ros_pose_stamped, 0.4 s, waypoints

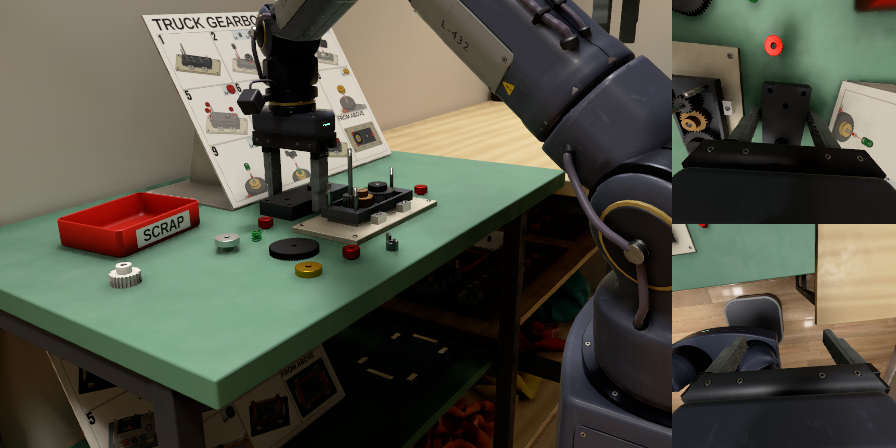R 266 -276 217, 0 0 -100, 0 -100 0, 110. L 577 48 17, 0 0 -100, 100 3 0, 68. Camera -22 703 263, 60 -74 -31, -78 -62 -3
right_pose: {position: {x: 0.2663, y: -0.2763, z: 0.2172}, orientation: {x: -1.000, y: 0.000, z: 0.001, w: 0.000}}
right_gripper: {position: 0.1100}
left_pose: {position: {x: 0.5767, y: 0.0481, z: 0.0169}, orientation: {x: -0.697, y: -0.717, z: -0.001, w: 0.001}}
left_gripper: {position: 0.0682}

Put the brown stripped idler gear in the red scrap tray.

right_pose: {position: {x: 0.2663, y: -0.2763, z: 0.2172}, orientation: {x: -1.000, y: 0.000, z: 0.000, w: 0.000}}
left_pose: {position: {x: 0.5755, y: 0.0487, z: 0.0357}, orientation: {x: -0.697, y: -0.717, z: 0.000, w: 0.001}}
